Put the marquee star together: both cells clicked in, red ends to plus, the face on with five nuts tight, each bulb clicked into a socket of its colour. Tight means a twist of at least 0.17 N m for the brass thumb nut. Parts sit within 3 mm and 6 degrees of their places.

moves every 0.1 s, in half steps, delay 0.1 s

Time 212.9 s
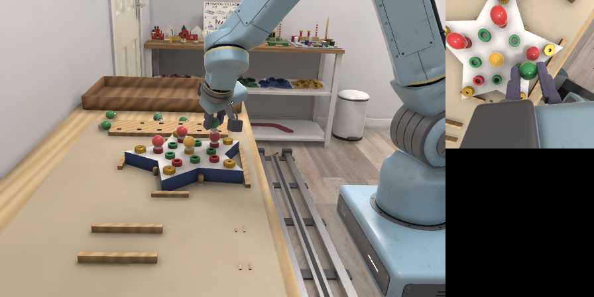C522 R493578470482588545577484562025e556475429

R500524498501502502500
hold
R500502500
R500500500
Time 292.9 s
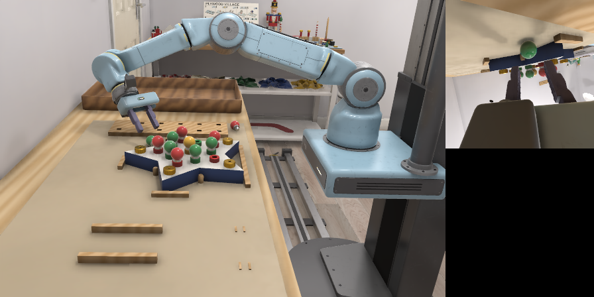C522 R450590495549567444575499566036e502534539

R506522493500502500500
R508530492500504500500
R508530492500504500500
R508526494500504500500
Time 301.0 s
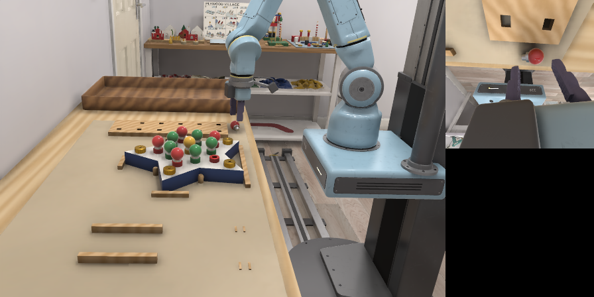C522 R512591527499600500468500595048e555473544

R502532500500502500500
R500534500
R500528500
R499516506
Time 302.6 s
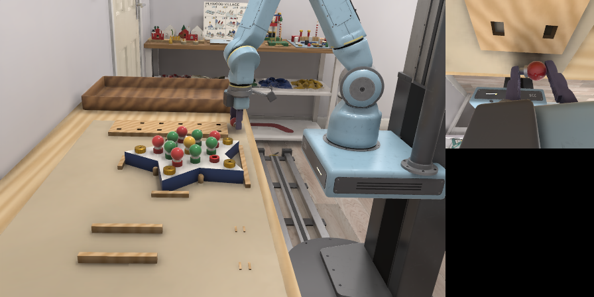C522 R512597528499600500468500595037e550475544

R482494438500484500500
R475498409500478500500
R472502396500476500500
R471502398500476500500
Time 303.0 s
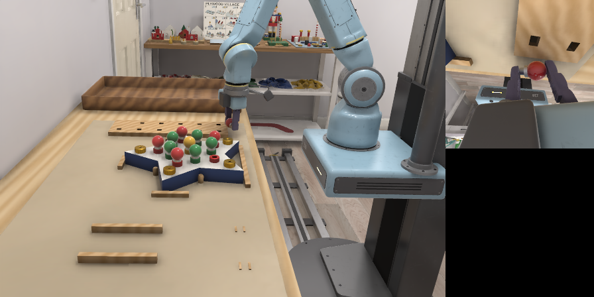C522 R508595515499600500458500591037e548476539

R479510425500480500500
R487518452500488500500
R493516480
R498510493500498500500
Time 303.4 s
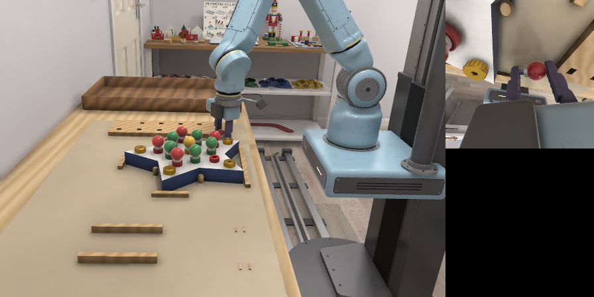C522 R504597498499600500446499584037e541481531

R500508500
R500510502
R500508502
R500506500
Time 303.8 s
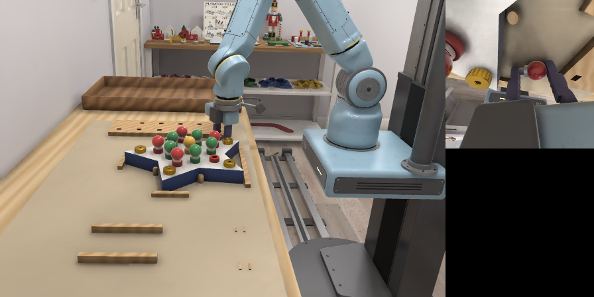C522 R503599497499600500445500584037e539482529

hold
hold
hold
R500500500500500500510
R500500500500500500509
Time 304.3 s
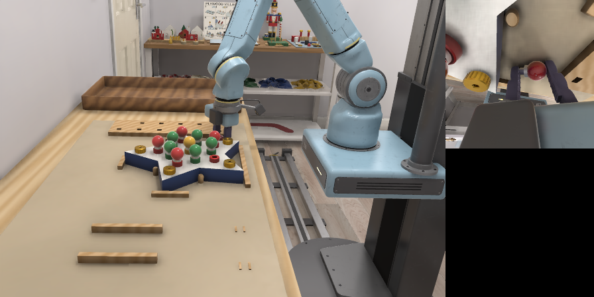C522 R503600497499600500445499584037e538483529

hold
hold
R502494499
R505486495
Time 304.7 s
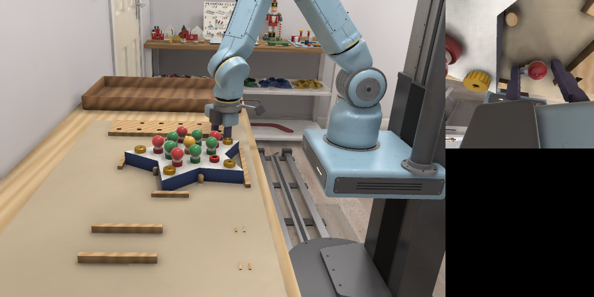C522 R503600497499600500445499584046e538483529

R503466497500506498500
R498438500504516493500
R494430501508534483500
R489446502511558472500
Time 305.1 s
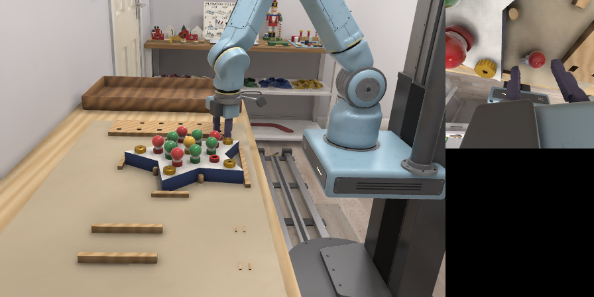C522 R504592497502600501450500587046e543479531

R483468504510578459490e463526508
R482486508506592450500
R479498511497598446500
R479504511488598446500
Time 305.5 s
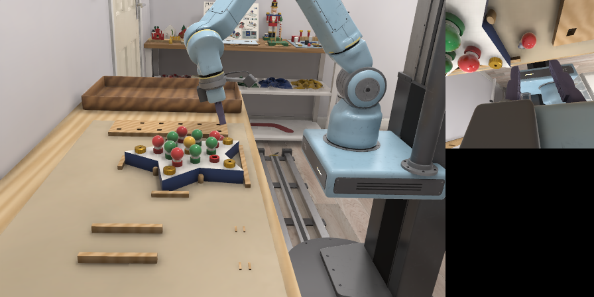C522 R501584498530595499502501600039e538483532

R480514514479594450500
R482532514473590458500
R485538513475574469500
R487528509480552481500
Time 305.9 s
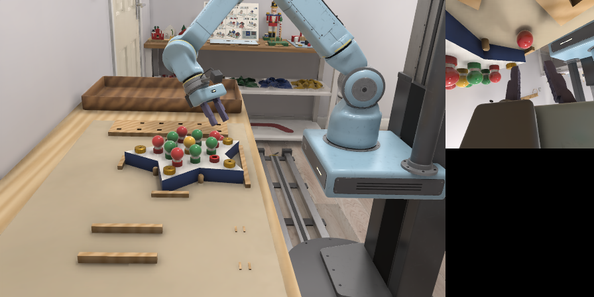C522 R497587500548577457567500574036e527492544

R495512505488528491500
R499504504495512497500
hold
hold
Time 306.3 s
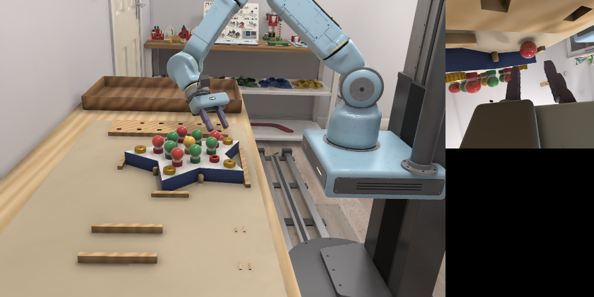C522 R495590501541567438584499555036e525496551

hold
R500506498
R503512497
R504522493
R506528491
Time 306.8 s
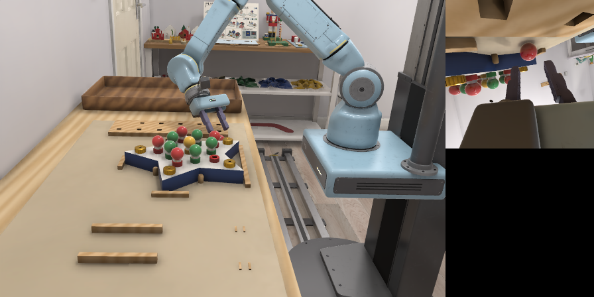C522 R495592501541567438584499555036e524496551

R506530491
R506526493
R507516498
R508506502502500500464
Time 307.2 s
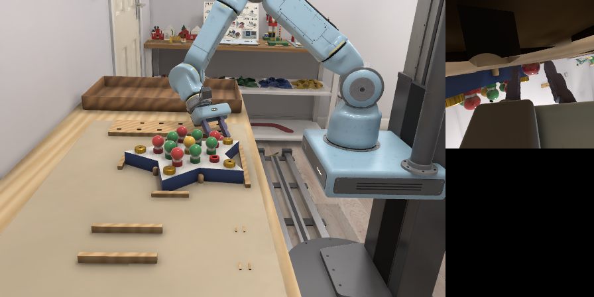C522 R496598499541567438584499555036e521500550

R505502503
R502500500500500500500
hold
hold
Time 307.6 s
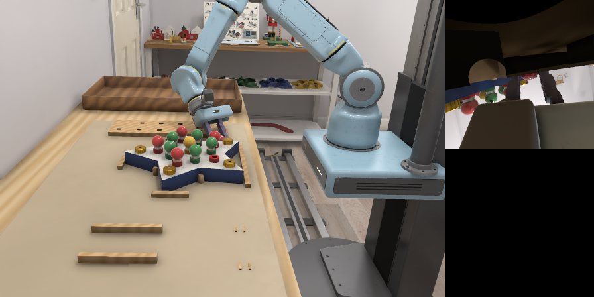C522 R497598500541567439584499555027e522499550

hold
hold
hold
R500484500
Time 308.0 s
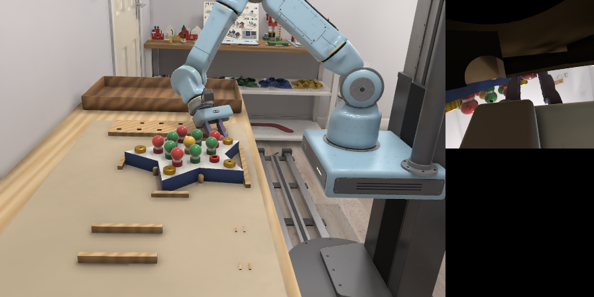C522 R497598500541567438584499555025e521499550

R500464500
R499432496503500503500
R497410485511498507500e557440479
R499412461528494519500
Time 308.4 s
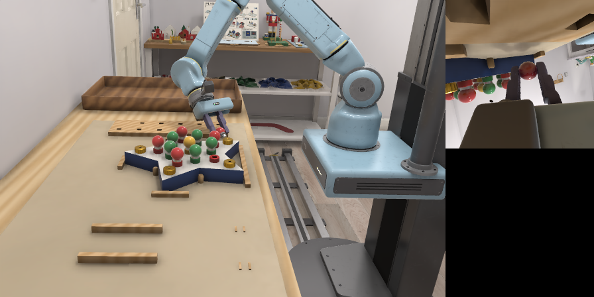C522 R497591499541568439584499555025e526494549

R497436437544490531500
R497464425550486539500e561452410
R496486425552486541500e541474425
R493496426552488541500e527490432
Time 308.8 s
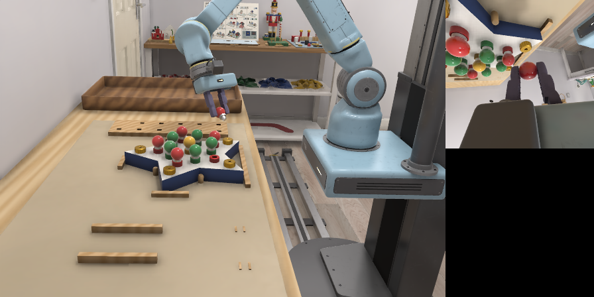C522 R497576487528589465579500561025e541481533

R493498428550490541500e519498429
R494500433543490541500e515502428
R494502439540490538500e511508429
R495500437540490538500e513514419
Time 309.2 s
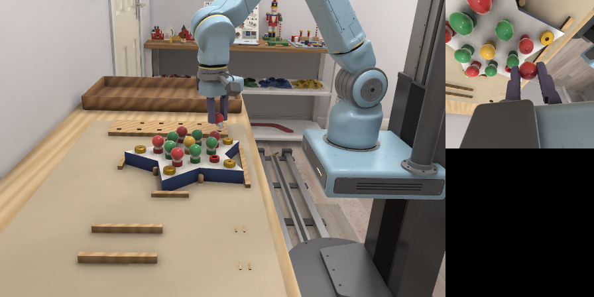C522 R496575472500600500574500567025e545480519

R494506439540490540500
R496518439538490540500
R497528454527492531500
R497534477515496516500
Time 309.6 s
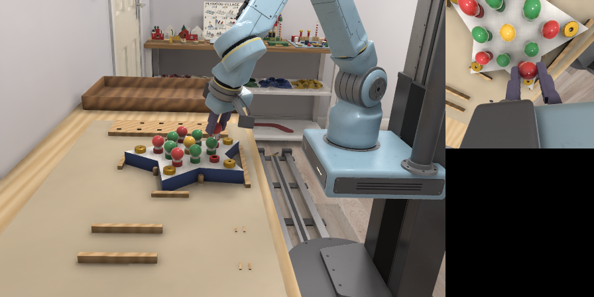C522 R495577459470592527569501573025e549484499

R499526498505500505500
R500514500
hold
R500500502
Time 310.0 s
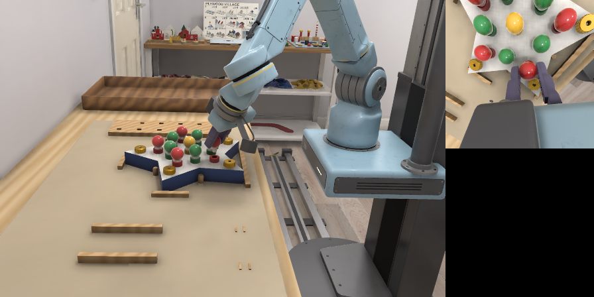C522 R494582456463587533567501574025e549488492

hold
hold
R500504500502500500500
R500506500503500503500
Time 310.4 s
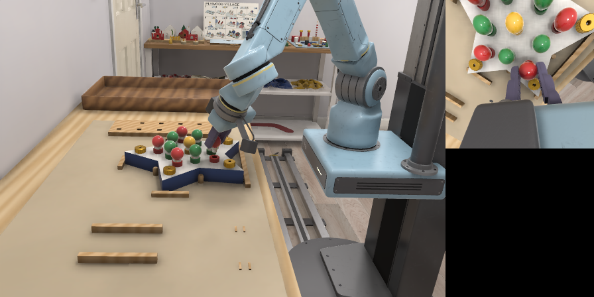C522 R494582456463587533567501574025e549488492

R500508500505500505500
R502510500503500505500
R500514500501500502500
R500516500
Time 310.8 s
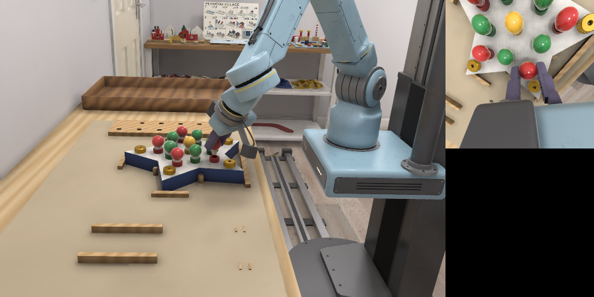C522 R494584456460585535567501574025e550489490

R500518500
R500518500
R500516500
R500520500
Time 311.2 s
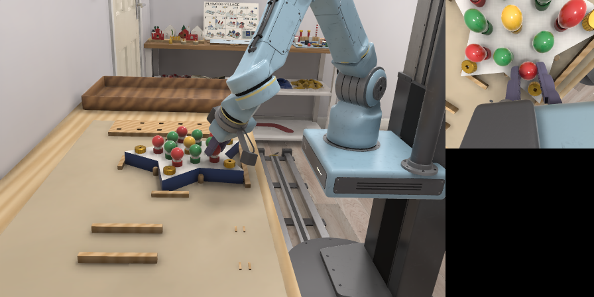C522 R494587456460585535567501574025e549490489

R500522502
R500524502
hold
hold
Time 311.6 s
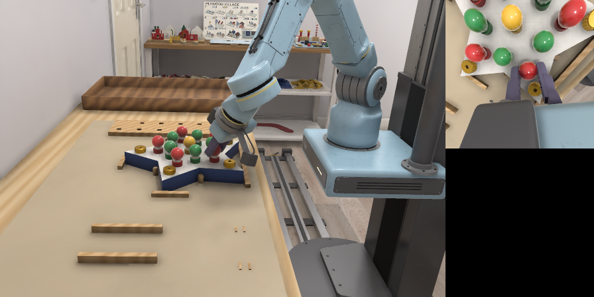C522 R494587456460584536568501574025e549491488

R500512500
R500504500499500498510
R500502500499500498508
R500500500500500500500
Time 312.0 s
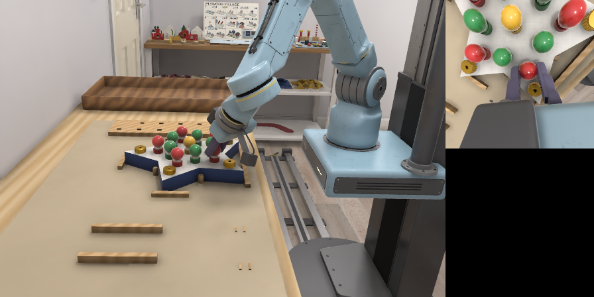C522 R494587456460584535567501574026e549490488

hold
hold
R498492500
R497482497
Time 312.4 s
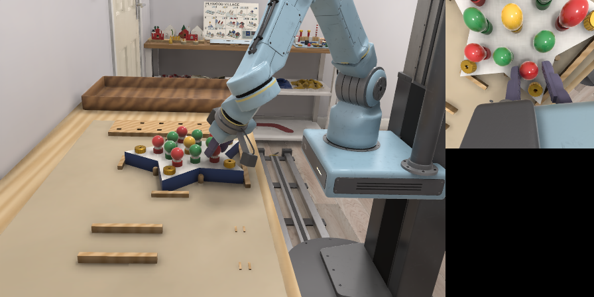C522 R494587456460584535567501574033e549490488

R499458498
R500436498
R502412500499500498500
R503398503495500495517
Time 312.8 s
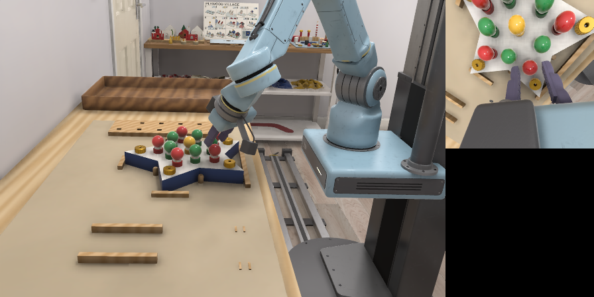C522 R494579455460585535567501574033e551487491

R520404511485500484500
R539424518474500471500
R555450528465500459500
R564472532458500451500
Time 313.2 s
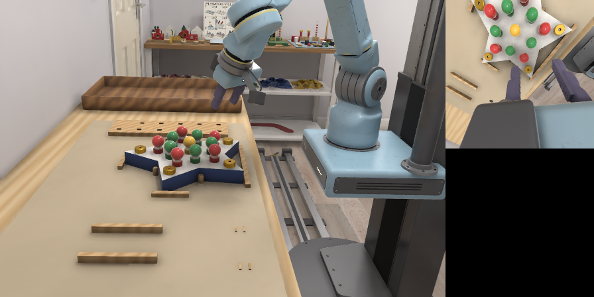C522 R499559457471592526567501574050e558478503

R552490525464500460500
R534498514476500474500
R517502504487500487500
hold
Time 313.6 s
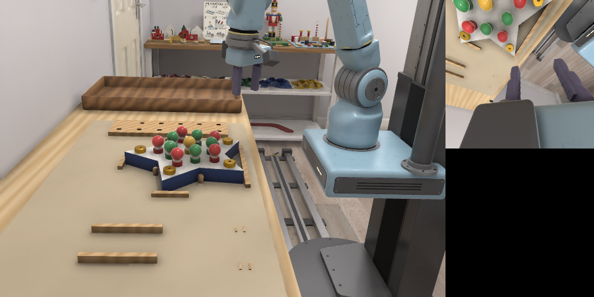C522 R509555463498600501567501574050e561472517

R502500500500500498500
hold
hold
hold
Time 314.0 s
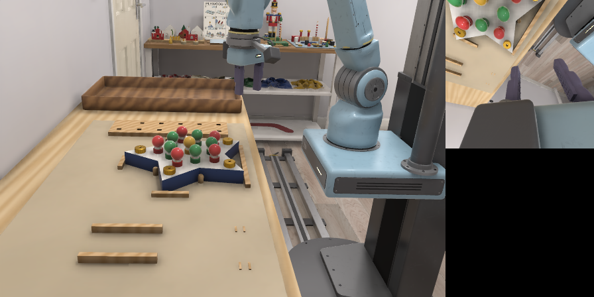C522 R510555463500600500567500574050e561472518

hold
hold
hold
hold
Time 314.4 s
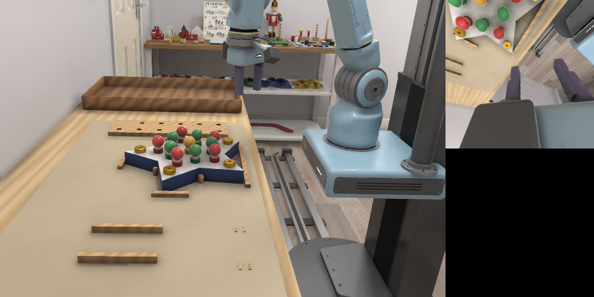C522 R510555463500600500567500574050e561472518

hold
hold
hold
hold
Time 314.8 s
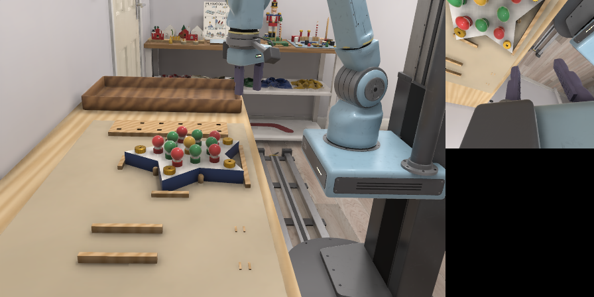C522 R510555463500600500567500574050e561472518

done
